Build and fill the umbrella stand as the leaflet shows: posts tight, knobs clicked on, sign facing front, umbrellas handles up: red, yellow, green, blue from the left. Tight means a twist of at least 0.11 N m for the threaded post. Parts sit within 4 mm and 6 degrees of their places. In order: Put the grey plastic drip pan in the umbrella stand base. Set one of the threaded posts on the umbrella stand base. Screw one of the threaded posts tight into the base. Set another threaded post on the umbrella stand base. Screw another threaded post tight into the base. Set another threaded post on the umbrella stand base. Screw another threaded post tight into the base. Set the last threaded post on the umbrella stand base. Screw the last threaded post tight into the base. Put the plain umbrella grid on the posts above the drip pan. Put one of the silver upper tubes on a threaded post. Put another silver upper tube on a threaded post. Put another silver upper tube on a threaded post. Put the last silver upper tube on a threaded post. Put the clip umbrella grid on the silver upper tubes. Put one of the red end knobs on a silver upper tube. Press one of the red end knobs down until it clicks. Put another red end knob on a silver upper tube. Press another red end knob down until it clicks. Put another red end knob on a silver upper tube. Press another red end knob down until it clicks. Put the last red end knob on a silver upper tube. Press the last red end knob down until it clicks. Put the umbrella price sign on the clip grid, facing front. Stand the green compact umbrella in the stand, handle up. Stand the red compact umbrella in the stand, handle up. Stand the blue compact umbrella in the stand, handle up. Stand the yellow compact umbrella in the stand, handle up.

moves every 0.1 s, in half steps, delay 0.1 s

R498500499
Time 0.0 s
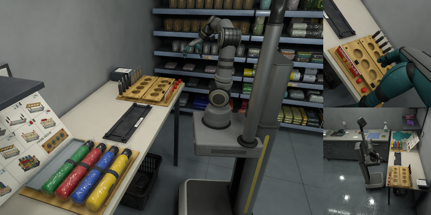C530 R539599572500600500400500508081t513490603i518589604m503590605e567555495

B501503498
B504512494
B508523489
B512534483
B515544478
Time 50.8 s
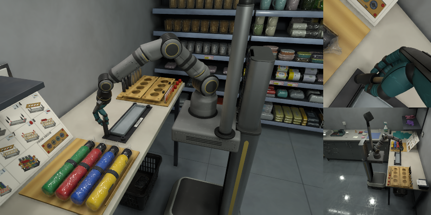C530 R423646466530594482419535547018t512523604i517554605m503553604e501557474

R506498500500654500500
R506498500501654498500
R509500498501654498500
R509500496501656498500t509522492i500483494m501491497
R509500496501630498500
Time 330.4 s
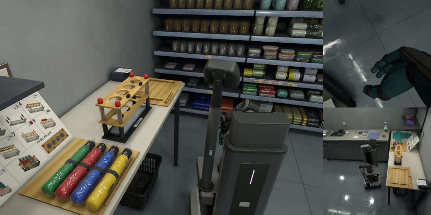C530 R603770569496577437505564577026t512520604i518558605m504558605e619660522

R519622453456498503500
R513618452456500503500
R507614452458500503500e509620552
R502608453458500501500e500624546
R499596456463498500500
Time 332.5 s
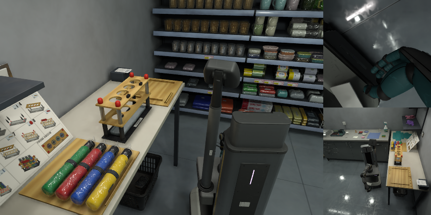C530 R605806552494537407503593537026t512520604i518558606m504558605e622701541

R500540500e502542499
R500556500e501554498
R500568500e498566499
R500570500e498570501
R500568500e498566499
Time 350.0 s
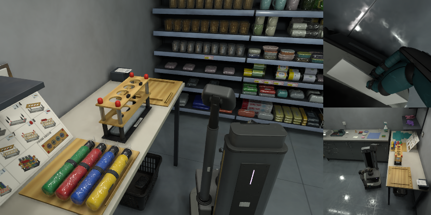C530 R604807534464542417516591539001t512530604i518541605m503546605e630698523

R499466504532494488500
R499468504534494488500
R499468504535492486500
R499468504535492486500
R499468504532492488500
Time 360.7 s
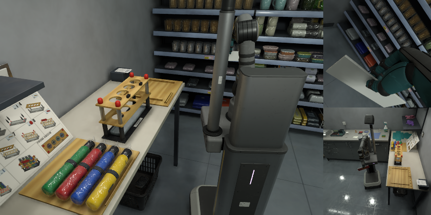C530 R598596585500600500505500600001t513530604i518542605m504546605e580545483

hold
R501496502
hold
hold
R502498501
hold
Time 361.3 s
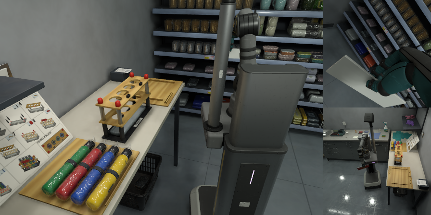C530 R598593585500600500505500600001t513530604i518542605m504546605e580540483

Rt504508498 B500500501
B502500506
B505500513
B507499521
B509499529
B512499537
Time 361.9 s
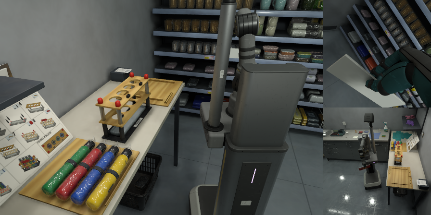C530 R592593587500600500500500600001t514530604i518542605m504546605e580540484

B514499544
B516499551
B518500556
B520500562
B521499567
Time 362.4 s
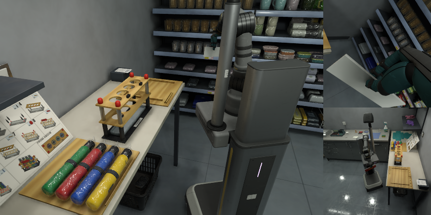C530 R571592594500600500482500598001t514530604i518542605m504546605e578540490

B523499571
B524499575
B525499578
B526499581
B526500583
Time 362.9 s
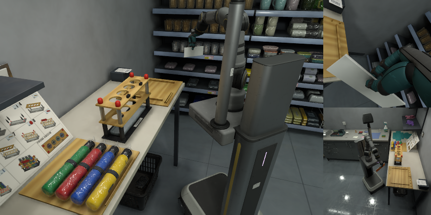C530 R537592596500600500455500589001t514530604i518542605m504546605e572540498

B526500583
B527499583
B527499583
Rt502508497 B526500581
B525500579
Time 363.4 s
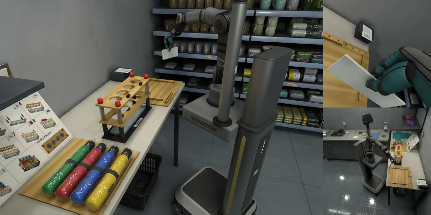C530 R499592588500600500430500571001t514530604i518542605m504546605e564540505

B524499577
B523499573
B522499569
B521499564
B519499559
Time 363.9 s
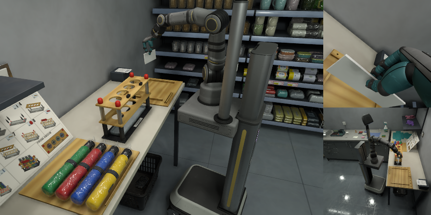C530 R470592570500600500413500549001t514530604i518542605m504546605e554540509

B517500553
B515500546
B513499539
B510499533
B508499526
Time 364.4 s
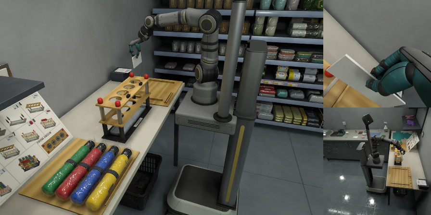C530 R454593555500600500405500533001t514530604i518542605m504546605e548540510

B506500517
B503500509
hold
hold
hold
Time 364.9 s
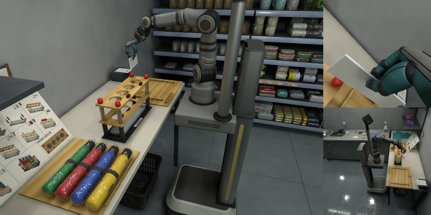C530 R450592551500600500404500528001t514530604i518542605m504546605e546540510

hold
R503500490500480500500
R506500479500460500500
R506500469500444500500
R507500465500438500500
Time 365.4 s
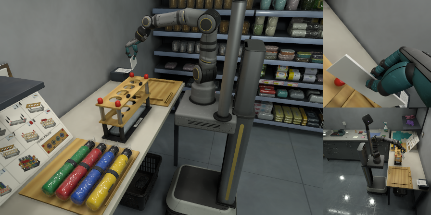C530 R451592549500600500402500520001t514530604i518542605m504546605e546540511

R508500463500436500500
R508500463498436499500
R510500463498436499500
R510500463500436500500
R510500463500434500500
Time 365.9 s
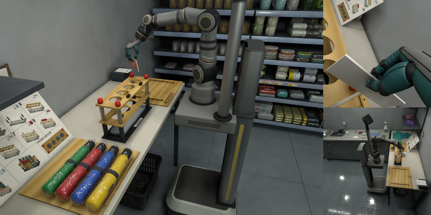C530 R453593541500600500404500472001t514530604i518542605m504546605e546539515

R508500461500434500500
R508500463498434499500
R508500463498436499500
R510500463498436499500
R510500463500436500500
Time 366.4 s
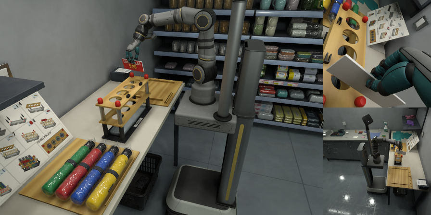C530 R455593533500600500427500432001t514530604i518542605m504546605e543539521

R510500463500434500500
R508500463500434500500
R508500463500436500500
R508500463499436502500t501508498
R510500461499436504500
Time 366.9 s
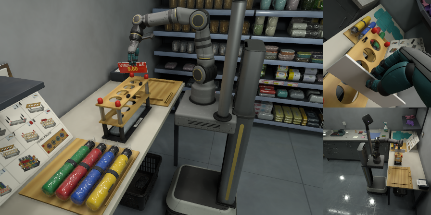C530 R457593525499600500465500406001t514530604i518542605m504546605e538540527

R510500461501436504500
R510500461501436504500
R510500463501436504500
R510498463499436504500e469512525
R510498463498436506500
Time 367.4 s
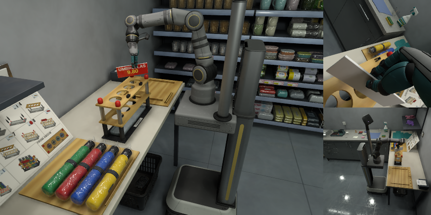C530 R459593517496600500510500400001t513530604i518542605m504546605e533542531

R510498463498436506500
R510500463498434506500
R508500463501434504500
R508500463501436504500
R510500463501436504500
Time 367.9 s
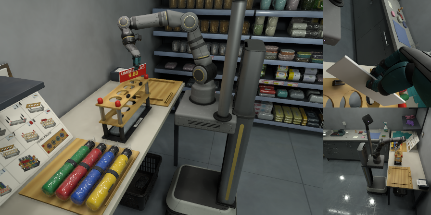C530 R460593509493600497553501415001t513530604i518542605m504546605e526544534

R510500463500436506500
R509502465500440506500
R509506467499444504500
R507522475499458502500
R504536485499472502500
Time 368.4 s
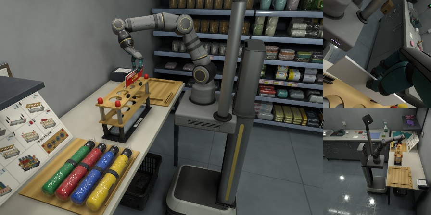C530 R462594501492599494583504445001t513530604i518542605m504546605e519547534

R502532492
hold
R500506500500498500500
R499502502
hold
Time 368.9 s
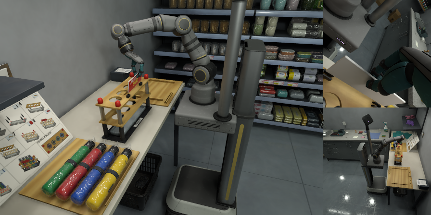C530 R463598500492599493588504453001t513530604i518542605m504546605e517548534

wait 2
R499504502501502502500t503508498
R498508499501504504500
R498512499501506504500
R498510499
R499506502499502502500
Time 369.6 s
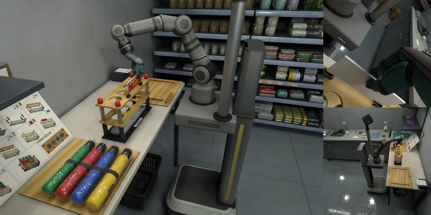C530 R462600500490599493587506451001t513530604i518542605m504546605e518548534

hold
hold
R499500502
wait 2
R500500500501498502500
R500502500
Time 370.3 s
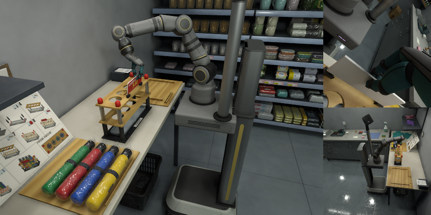C530 R462601500489599493587506451001t513530604i518542605m504546605e518548534

R500502500501498502500
R499504502
R501504502
R502504501
R504502499
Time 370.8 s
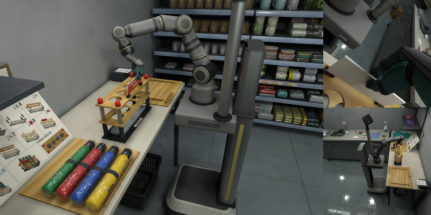C530 R462601499488599494587508452001t513530604i518542605m504546605e518548534

R504502499
hold
R499504502
R499504502
hold
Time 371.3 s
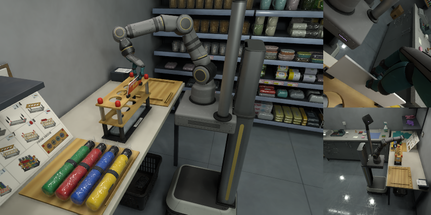C530 R463602499488599494587508452001t513530604i518542605m504546605e519547534

Rt503510496
Rt503511496i499492497m500498500
Rt503512495i499491496m500497499
Rt503511496i498490496
R498500501
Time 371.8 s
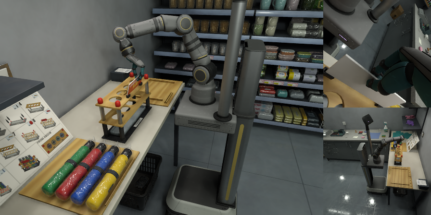C530 R463602499488599494587508452000t514532604i519542605m504546606e519547534

R497496503
R497494503499500498500
R495494503498500493500t503509497m500498499
R496494501498500491500t502507498i501492497
hold
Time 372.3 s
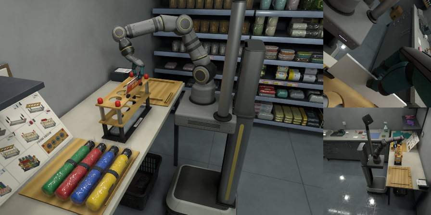C530 R463601499489599494587506452000t513531604i516542605m504546606e518548534

R498498501499500496500m500499500
Ri499493497
hold
hold
R501498502499502498500
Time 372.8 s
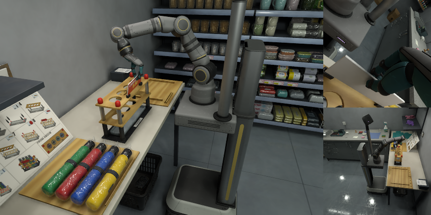C530 R462601499492599493587503452001t513530604i518542605m503546606e516549534

R501498502497502497500
R501498502497502497500
hold
hold
R499500502
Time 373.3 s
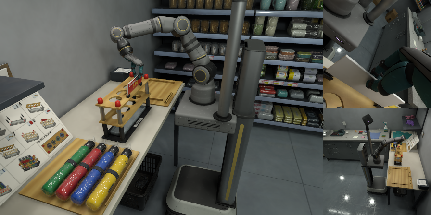C530 R462601499494599492587501451001t513530604i518542605m503546606e516549535

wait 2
R499500502499500498500
hold
R498502501
R498502501500498500500
R499502502500498500500
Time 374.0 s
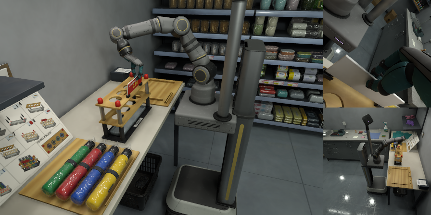C530 R462601499495599491587500451001t513530604i518542605m503546606e515550535

R499500502
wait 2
R499500502
R499502504499500498500
R497502503497500495500
R495504505496500493500
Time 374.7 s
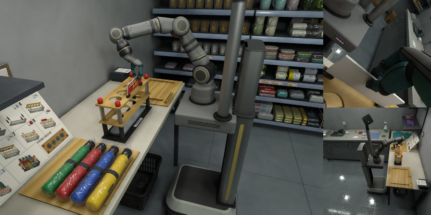C530 R462602499495599491587500451001t513530604i518542605m503546606e515550535

R495504505494500490500
R495506505494500490500
hold
hold
hold
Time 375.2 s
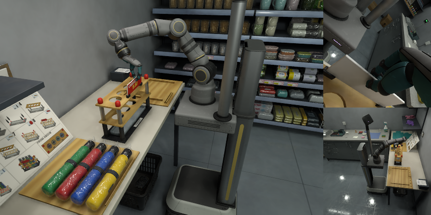C530 R461603500501599488587494451001t513530604i518542605m503546606e511553536

hold
R498502501497500497500
R497504503495500495500
R495508503496500493500
R495508503498500493500
